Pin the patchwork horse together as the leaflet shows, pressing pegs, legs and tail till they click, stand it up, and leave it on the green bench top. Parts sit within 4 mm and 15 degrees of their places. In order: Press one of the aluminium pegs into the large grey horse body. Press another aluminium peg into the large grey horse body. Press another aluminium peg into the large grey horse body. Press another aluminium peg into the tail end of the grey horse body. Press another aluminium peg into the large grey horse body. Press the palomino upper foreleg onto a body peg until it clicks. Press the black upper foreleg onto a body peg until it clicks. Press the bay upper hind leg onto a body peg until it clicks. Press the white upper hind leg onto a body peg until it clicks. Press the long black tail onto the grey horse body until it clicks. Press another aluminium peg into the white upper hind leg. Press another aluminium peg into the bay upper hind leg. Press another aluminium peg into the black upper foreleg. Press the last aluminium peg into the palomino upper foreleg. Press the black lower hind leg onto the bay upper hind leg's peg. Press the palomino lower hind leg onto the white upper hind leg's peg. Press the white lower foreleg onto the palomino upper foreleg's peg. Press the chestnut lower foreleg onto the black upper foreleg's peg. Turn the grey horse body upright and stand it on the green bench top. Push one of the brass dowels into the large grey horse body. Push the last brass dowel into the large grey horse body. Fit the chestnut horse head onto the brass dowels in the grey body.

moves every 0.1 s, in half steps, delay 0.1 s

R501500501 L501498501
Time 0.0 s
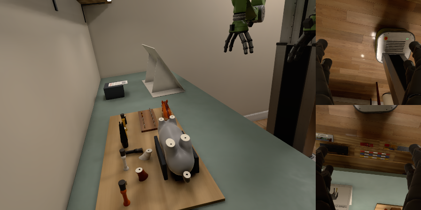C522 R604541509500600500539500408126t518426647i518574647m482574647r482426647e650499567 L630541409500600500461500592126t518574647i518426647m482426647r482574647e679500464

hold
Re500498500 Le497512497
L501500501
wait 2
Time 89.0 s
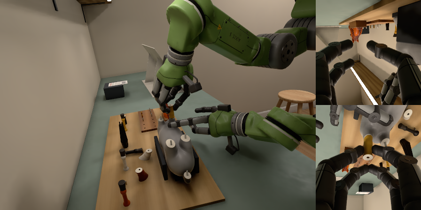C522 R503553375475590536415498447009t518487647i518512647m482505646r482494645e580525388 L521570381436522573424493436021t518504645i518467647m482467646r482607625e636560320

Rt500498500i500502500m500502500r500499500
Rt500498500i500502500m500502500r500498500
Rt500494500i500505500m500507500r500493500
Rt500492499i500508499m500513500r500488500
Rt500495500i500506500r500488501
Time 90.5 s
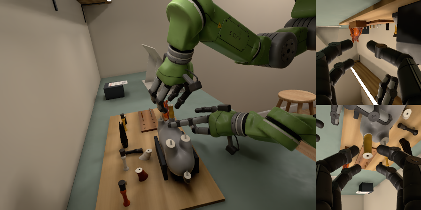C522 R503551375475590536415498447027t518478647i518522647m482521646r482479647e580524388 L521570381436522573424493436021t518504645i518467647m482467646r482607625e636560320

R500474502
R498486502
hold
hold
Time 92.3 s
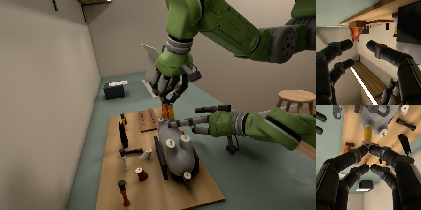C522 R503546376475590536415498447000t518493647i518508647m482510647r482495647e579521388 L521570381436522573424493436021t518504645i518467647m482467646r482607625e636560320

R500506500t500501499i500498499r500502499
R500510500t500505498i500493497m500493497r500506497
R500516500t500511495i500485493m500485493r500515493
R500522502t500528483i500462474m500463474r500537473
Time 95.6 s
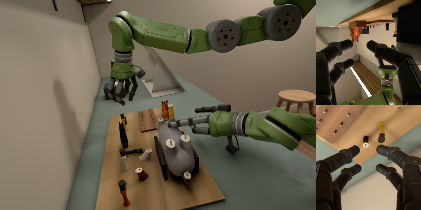C522 R459559415479597514448501415026t518479646i518521646m482521646r482479646e550512408 L521570381436522573424493435021t518504645i518467647m482467646r482607625e636559320

R466562529498488500500
R483568515
R496562504
R500550498
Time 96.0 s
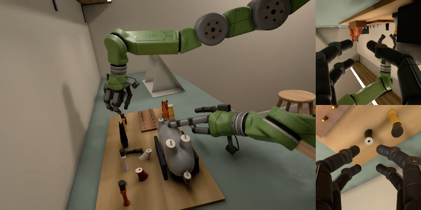C522 R453573421479597511454500411026t518479646i518521646m482521646r482479646e543507412 L521570381436522573424493435021t518504645i518467647m482467646r482607625e637559320

R500536496
R500522496
R502512498
R500504498500500500500
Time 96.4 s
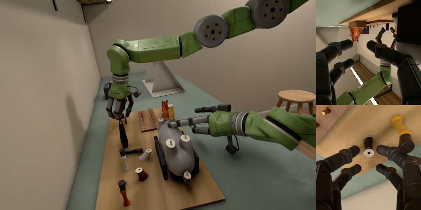C522 R453578421479597511454500411026t518479646i518521646m482521646r482479646e543508412 L521570381436522573424493435021t518504645i518467647m482467646r482607625e636559320

hold
hold
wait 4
R502500498
hold
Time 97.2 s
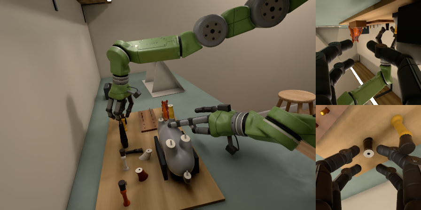C522 R453579421479597511454500411026t518479646i518521646m482521646r482479646e542507412 L521570381436522573424493435021t518504645i518467647m482467646r482607625e636559320

hold
Rt500505500i500495500m500495500r500504500
R502500496
Rr500505500
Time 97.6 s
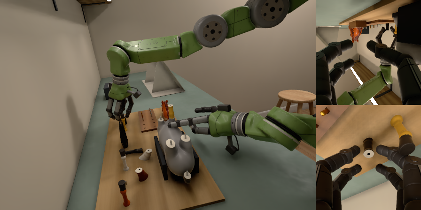C522 R453579421479597511454500411022t518481646i518519647m482519647r482480646e542508412 L521570381436522573424493435021t518504645i518467647m482467646r482607625e636559320

Rt500505500i500495500m500495500r500505500
Rt500505500i500495500m500495500r500505500
Rr500505500
Rt500499500i500500499m500495500r500505500
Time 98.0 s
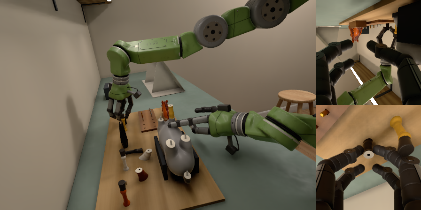C522 R453579420479597511454500411013t518486647i518515647m482514647r482486646e543508412 L521570381436522573424493435021t518504645i518467647m482467646r482607625e636559320

Ri500500499m500495500r500505500
Rm500495500r500505500
Rm500495500r500505500
Rm500495500r500505500
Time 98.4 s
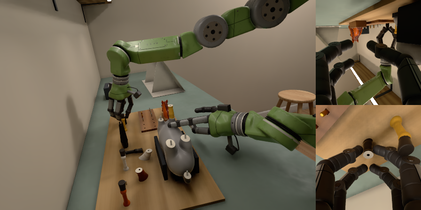C522 R453579420479597511454500411015t518485647i518515646m482508647r482492647e542508412 L521570381436522573424493435021t518504645i518467647m482467646r482607625e636559320

R502498498t500505499i500495499m500495498r500505498
R502494498t500511496i500486495m500487493r500513493
R500488498t500517493i500478490m500479488r500521488
R500476500i500477490m500479488r500521488
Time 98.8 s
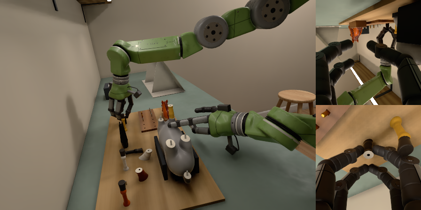C522 R453578420479597511454500411011t518487646i518514646m482506646r482494646e543508412 L521570381436522573424493435021t518504645i518467647m482467646r482607625e636559320

R500462498t500516492i500478489m500479488
R502444498t500516493
R504432494
R516432481t500514494i500480491m500481490r500519490
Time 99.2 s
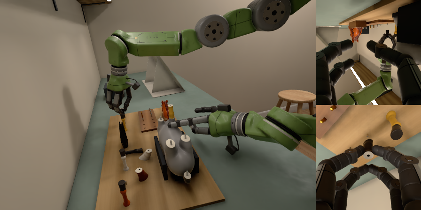C522 R453569420478597511454499411009t518488646i518513646m482505646r482495646e543508412 L521570381436522573424493435021t518504645i518467647m482467646r482607625e636559320

R527438466t500515493i500478490m500479489r500521489
R542456447
R551470434500498498500
R558478426e541522467 Le500502500
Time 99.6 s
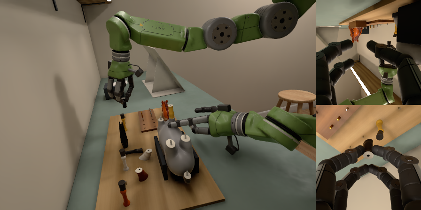C522 R460557412478597510454499411009t518488646i518513646m482505646r482495646e548510409 L521570381436522573424493435021t518504645i518467647m482467646r482607625e636559320

R560480423
R562482423
R560482423
R560482423500500496500
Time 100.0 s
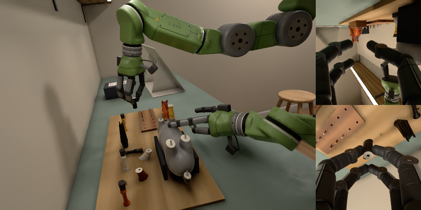C522 R473552396478597510455499411009t518488646i518513646m482505646r482495646e557515402 L521570381436522573424493436021t518504645i518467647m482467646r482607625e636560320

R562482423
R562480423
R558482424500498498500
R549486438
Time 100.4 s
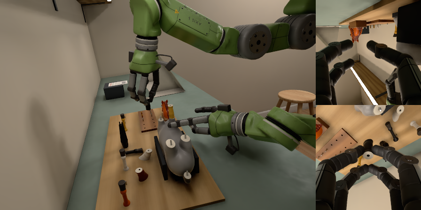C522 R486548380479597510455500411009t518488646i518513646m482505646r482495646e566517395 L521570381436522573424493436021t518504645i518467647m482467646r482607625e636560320

R538490455
R522498474t500513494i500482492m500482491r500518491
R509508487498500498500t500512495i500484493m500485492r500515492
R502510496t500507498i500491497m500491496r500509496
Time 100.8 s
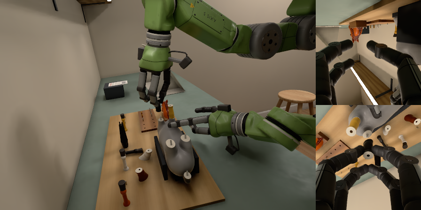C522 R493546371479597510455500410009t518487646i518513646m482505646r482495646e570517391 L521570381436522574424493436021t518504645i518467647m482467646r482607625e636560320

R500508500
R500504500t500507497
Ri500490496
hold
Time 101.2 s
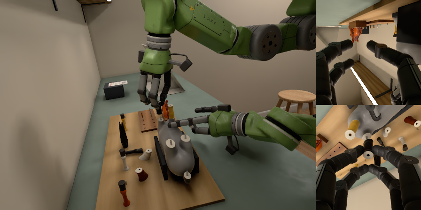C522 R493548371480597510455500410010t518487647i518513646m482506646r482494646e570518391 L521570381436522573424493436021t518504645i518467647m482467646r482607625e636560320

hold
R500504500502502496500
R502506500506502494500
R502504500
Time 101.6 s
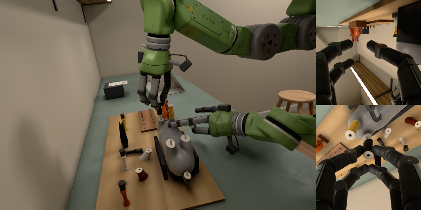C522 R493548371482598511455501411010t518487647i518513646m482506646r482494646e570518391 L521570381436522573424493436021t518504645i518467647m482467646r482607625e636560320

R502502498502500498500
hold
hold
R500504500
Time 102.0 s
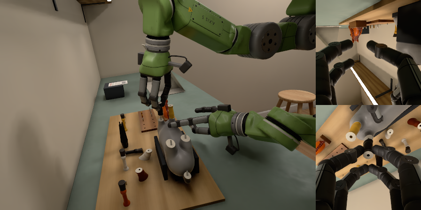C522 R493549371483598513455504411010t518487647i518513646m482506646r482494646e570517390 L521570381436522573424493436021t518504645i518467647m482467646r482607625e636560320

R500506500
R500506500
R500506500
R500508500
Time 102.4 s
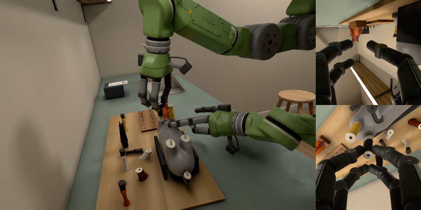C522 R493550371483598513455504411010t518487647i518513646m482506646r482494646e570518390 L521570381436522573424493436021t518504645i518467647m482467646r482607625e636560320

R500508500
R500506500
R500506500
hold
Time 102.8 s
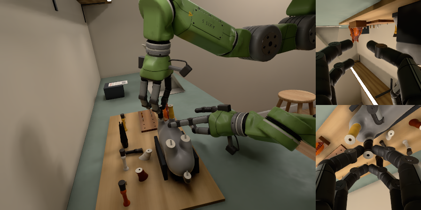C522 R493551371483598513455504411010t518487647i518513646m482506646r482494646e570519390 L521570381436522573424493436021t518504645i518467647m482467646r482607625e636560320

hold
hold
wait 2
R498500500
hold
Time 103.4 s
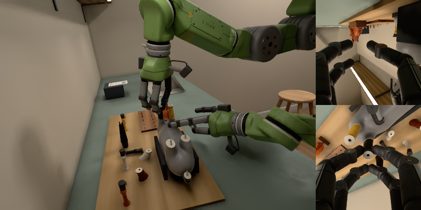C522 R493552371483598513455504411010t518487647i518513646m482506646r482494646e570519390 L521570381436522573424493436021t518504645i518467647m482467646r482607625e636560320

hold
hold
R500504500
R500506500
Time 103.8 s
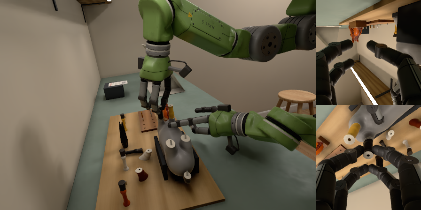C522 R493552371483598513455504411010t518487647i518513646m482506646r482494646e570519390 L521570381436522573424493436021t518504645i518467647m482467646r482607625e636560320

R500506500
R500506500
hold
hold
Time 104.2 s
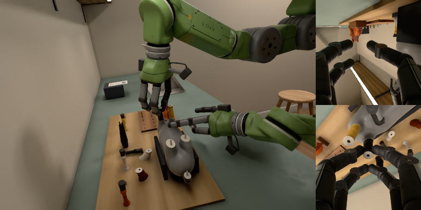C522 R493553371483598513455504411010t518487647i518513646m482506646r482494646e570520390 L521570381436522573424493436021t518504645i518467647m482467646r482607625e636560320

hold
Rt500506498i500492497m500493497r500507497
Rt500502499i500497499m500498499r500502499
Rt500499500i500501500m500501500r500499500
Rt500499500i500501500m500501500r500499500
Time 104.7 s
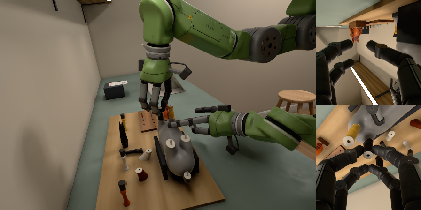C522 R493553371483598513455504411012t518486647i518514646m482506646r482494646e570520390 L521570381436522573424493436021t518504645i518467647m482467646r482607625e636560320

Rt500498500i500502500m500502500r500498500
Rt500498500i500502500m500502500r500498500
Rt500494500i500506500m500507500r500493500
Rt500493500i500508500m500513500r500488500
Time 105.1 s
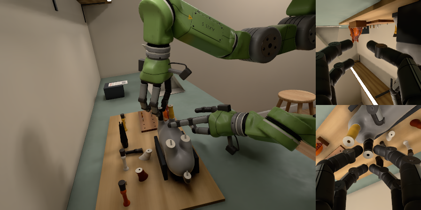C522 R493553371483598513455504411016t518484647i518516646m482509646r482491646e570520390 L521570381436522573424493436021t518504645i518467647m482467646r482607625e636560320

Rt500496500i500505500r500488500
Ri500502500
hold
hold
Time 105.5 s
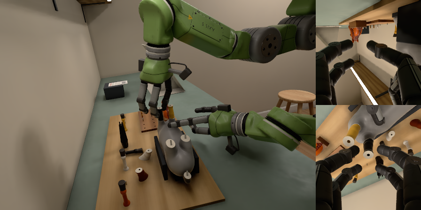C522 R493553371483598513455504411027t518479647i518522646m482521646r482479646e570520390 L521570381436522573424493436021t518504645i518467647m482467646r482607625e636560320

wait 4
R500498500
R500494500
R500488498
R502476498
R502470500
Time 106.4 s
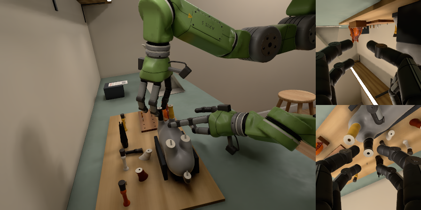C522 R493552371483598513455504411027t518479647i518522646m482521646r482479646e570519390 L521570381436522573424493436021t518504645i518467647m482467646r482607625e636560320

R498476500
R498488500
R498494500
hold
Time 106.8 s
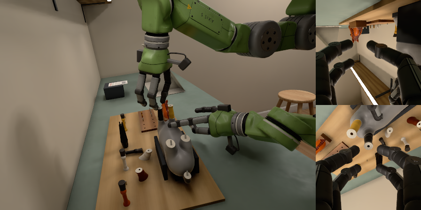C522 R493547371483598513455504411027t518479647i518522646m482521646r482479646e569516390 L521570381436522573424493436021t518504645i518467647m482467646r482607625e636560320

hold
hold
R500502498t500506500i500495500m500495500r500505500
R500504498
R500504498t500506500
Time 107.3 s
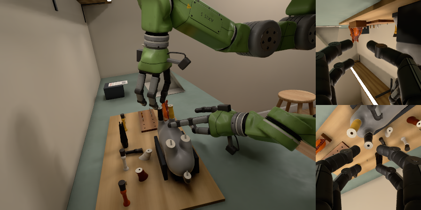C522 R493547371483598513455504411022t518481647i518520646m482519647r482480646e569516390 L521570381436522573424493436021t518504645i518467647m482467646r482607625e636560320

Rt500506500i500495500m500495500r500505500
Rt500506500i500495500m500495500r500505500
Rt500506500m500495500
Rt500506500i500495500m500495500r500505500
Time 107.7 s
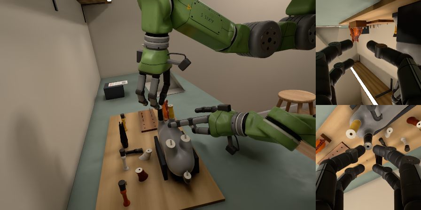C522 R493547371483598513455504411009t518489647i518514647m482514647r482486647e569516390 L521570381436522573424493436021t518504645i518467647m482467646r482607625e636560320

Rt500506500i500495500m500495500r500505500
Ri500495500m500495500r500505500
Ri500495500m500495500r500505500
R500502500i500495500m500495500r500505500
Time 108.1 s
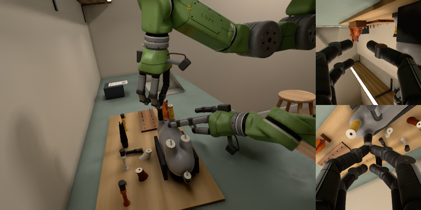C522 R493547371483598513455504411000t518495647i518510647m482508647r482491647e569516390 L521570381436522573424493436021t518504645i518467647m482467646r482607625e636560320

R500506500t500502499i500498499m500498499r500501499
R500510500t500513493i500483491m500483491r500517491
R500516500t500507497i500491496m500491496r500509496e502504502
R502522502t500521489i500473485m500474485r500526485e504508502
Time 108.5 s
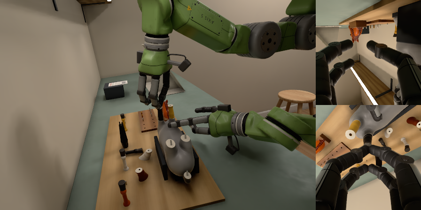C522 R493548371482598513455503411000t518496646i518507646m482505646r482494646e569517390 L521570381436522574424493436021t518504645i518467647m482467646r482607625e636560320

R504526504t500519489i500472484m500474484r500527484e506514502
R502532504t500520488i500471483m500473483r500527483e508518503
R502538504i500470482m500472482r500528482
R504538506t500520488i500469482m500471482r500529482
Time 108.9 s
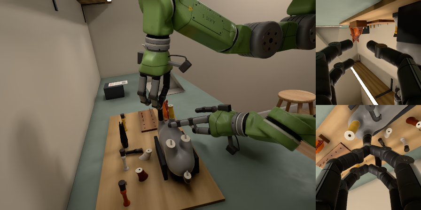C522 R493549371482598512455502411000t518498646i518508646m482505646r482495646e570517390 L521570381436522574424493436021t518504645i518467647m482467646r482607625e636559320

Rt501521487i500468481m500470480r500530481
Ri500467480m500469479r500531480
Rt501522486i500466479m500468478r500532478
R502536504
R502526504t500512492i500477487m500479486r500521486
R500516502t500493499i500499497m500501497r500499497
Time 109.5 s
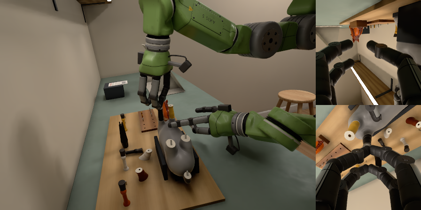C522 R493549371482598511454502411000t518498645i518508645m482505646r482495645e569517390 L521570381436522574424493436021t518504645i518467647m482467646r482607625e636559320

R498506502t500479501i500515501m500518501r500483501
R500498502t501478502i500517502m500519502r500481502
R500490500t501480503
R500484500t500493501m500509501
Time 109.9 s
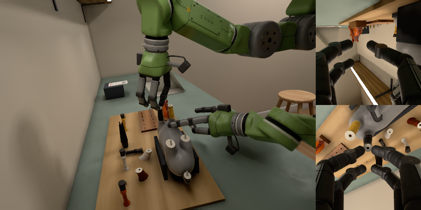C522 R493549371483598512455504411025t518479646i518520646m482519646r482481646e569516390 L521570381436522573424493436021t518504645i518467647m482467646r482607625e636560320

R500476498
R498468496500502500500
R490474477500506500500
R479490456500512502500
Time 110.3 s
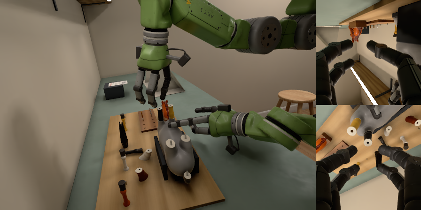C522 R492544371483598513454504411033t518475647i518524646m482525647r482476647e569513390 L521570381436522573424493436021t518504645i518467647m482467646r482607625e636560320

R469508435498518502500
R460520423498522504500
R458526418498522504500
R462530423496522504500
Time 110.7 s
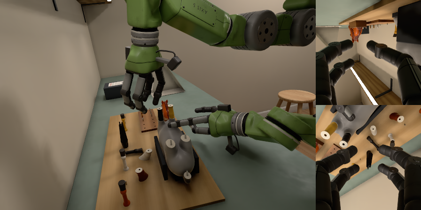C522 R486544359484598514443503418033t518475647i518524646m482525647r482476647e561509382 L521570381436522573424493435021t518504645i518467647m482467646r482607625e636560320

R469540435496518506500
R476552450498514506500
R482570469498510504500
R491580481
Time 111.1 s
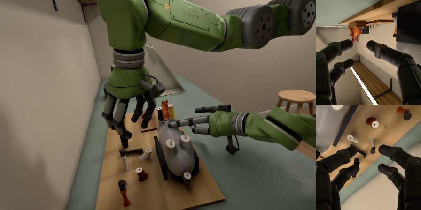C522 R479553345484597516432501426033t518475647i518524646m482525647r482476647e555507373 L521570381436522573424493435021t518504645i518467647m482467646r482607625e636560320

R496578494
R498566500
R500550502
R500534500
